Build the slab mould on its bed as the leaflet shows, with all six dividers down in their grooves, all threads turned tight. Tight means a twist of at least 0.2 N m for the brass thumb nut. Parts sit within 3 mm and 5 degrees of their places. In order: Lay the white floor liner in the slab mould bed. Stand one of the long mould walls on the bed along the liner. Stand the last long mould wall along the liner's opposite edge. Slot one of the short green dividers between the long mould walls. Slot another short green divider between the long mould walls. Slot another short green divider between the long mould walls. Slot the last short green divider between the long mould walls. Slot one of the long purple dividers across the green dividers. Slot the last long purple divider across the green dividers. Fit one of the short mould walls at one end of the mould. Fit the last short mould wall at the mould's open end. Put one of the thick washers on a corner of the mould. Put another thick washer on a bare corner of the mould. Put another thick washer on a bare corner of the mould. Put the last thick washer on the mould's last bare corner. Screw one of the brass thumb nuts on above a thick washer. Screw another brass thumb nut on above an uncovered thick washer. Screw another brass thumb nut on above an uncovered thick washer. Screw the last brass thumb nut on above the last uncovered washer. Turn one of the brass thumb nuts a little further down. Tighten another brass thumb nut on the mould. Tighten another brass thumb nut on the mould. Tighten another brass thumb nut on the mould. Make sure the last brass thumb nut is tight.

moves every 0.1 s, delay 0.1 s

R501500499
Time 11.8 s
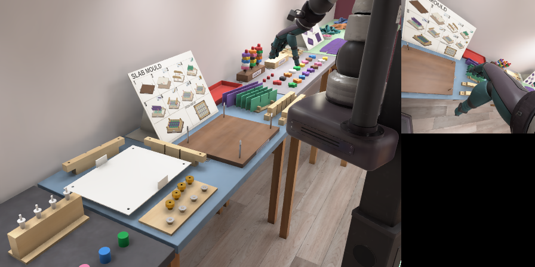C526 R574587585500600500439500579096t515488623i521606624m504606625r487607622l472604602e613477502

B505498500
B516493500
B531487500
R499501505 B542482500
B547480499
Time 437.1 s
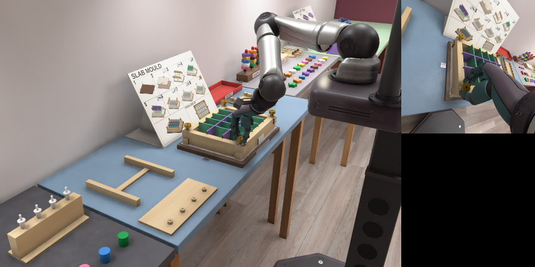C526 R535643540500600500447500585021t515527624i524564626m507563626r490540566l479539559e561562600

Rt503528491i498489496m499489494r500500497l500500497
Rt504535485i497484494m499484492
Ri497483494r500500497
Rt505532486r500500497l501501498
Rt505531487l501501498
Rt505530487i498484494m499485493r500500497l501501498
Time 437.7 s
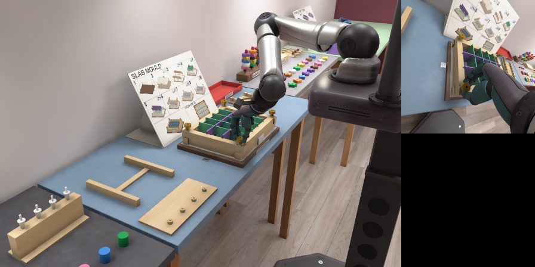C526 R535643540500600500447500585017t514531624i523563625m506562625r490540561l479540555e561562599

Rt505528489i498485495m499486494r500501497l500500498
Rt504527489m500487494l500500498
R501499500500506500500t504526490i498486495r500501497l500500498e494496496
R501499500500517500500t504525491i498487496m500488495l500501498
R501499500500527500500r500501498
R501499500500533500500t505524491i497488496m499488495r500501499l500501499
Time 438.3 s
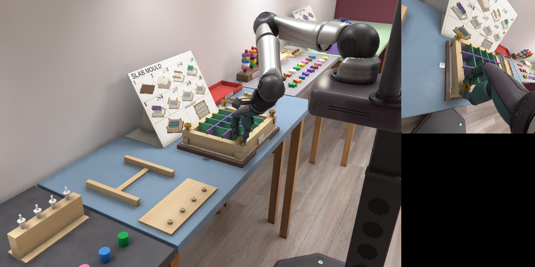C526 R535643540499600500457500590017t513530624i524563625m507563625r490541557l478541552e558563597

R501499500500528500500i498489497r500502499
R502499500500517500500t509523492i498490497m499488495
Rt511522493i498491497
Rt513521493
hold
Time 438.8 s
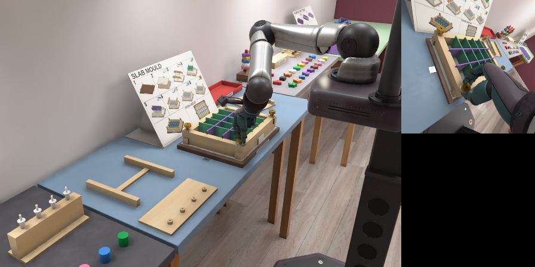C526 R535643540499600500486500599017t509531624i524562625m507564626r490543556l478542551e556568595

Rt513521493m499488495
Rt506511498i499495499m499494498
Rt499500500i500499500m500499500
Rt499498500i500502500m500502500
Rt499496500i500504500m500504500
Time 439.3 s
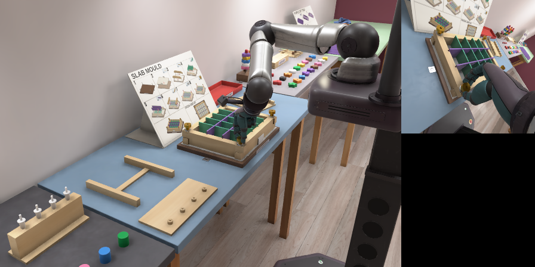C526 R535643540499600500486500599020t510529624i525563626m506564626r490543556l478542551e556568595

Rt502493499i500507499m500507499r500499502l500499501
Rt504495500i499507500r500497503l500500503
Rt504497500i499504500m500503500r500498506l500499504
Rt503500500i499501500r500499504
Rt502501500m500499500l501498505
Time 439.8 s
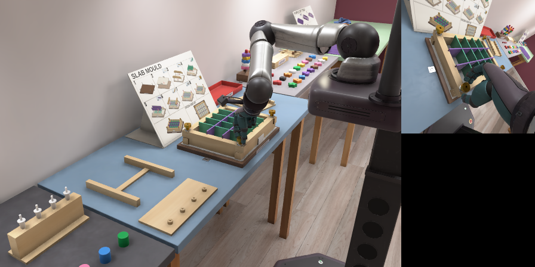C526 R535643540500600500486500599033t513523624i524571625m506571626r490540561l478541555e556568595

Rr500501504
hold
Rr500500502l500500502
Rr500500502
Rr500499501
hold
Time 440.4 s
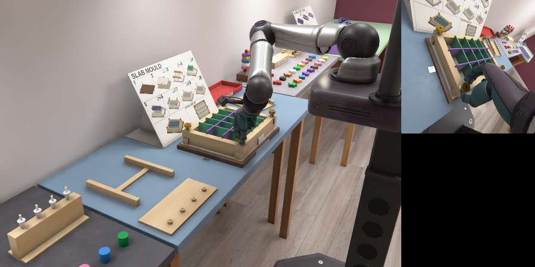C526 R535643540500600500486500599032t514524624i524570625m507570625r490540566l478539560e556568595

Rr500499501
hold
hold
R501500501
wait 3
Rt501504500i500496500m500495500
Re499496500
Ri500496500m500495500e497493497
Rt500503500i500496500m500495500
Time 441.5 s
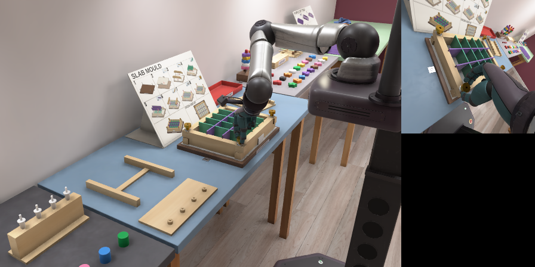C526 R535643540500600500486500599024t515527624i524566625m507565625r490540566l478539560e556567595

Rt500498500i500496500m500495500
Ri500496500m500499500
Rt500499500i500501500m500499499
Rt501514497i499495498m499493497r500501498l501500499
Rt502527492i498489496m499487494r500500497l501500497
Rt504534486i498484494m499482492
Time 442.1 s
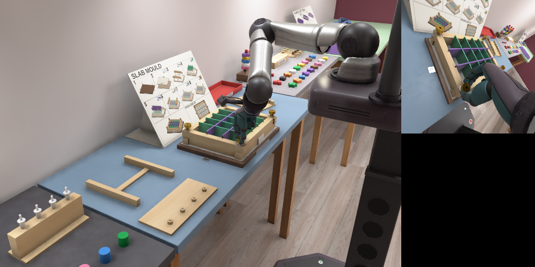C526 R535643540500600500486500599019t515529624i523563625m506563625r490540565l479539559e556566595

Rr500500497
Rt502525491i498488496m499485494r500500497l501500498e498492499
Rt501522493i498490497m499487495l501500498e497489498
R501500501r500500497l500500498e496486497
Rl500500498e496487497
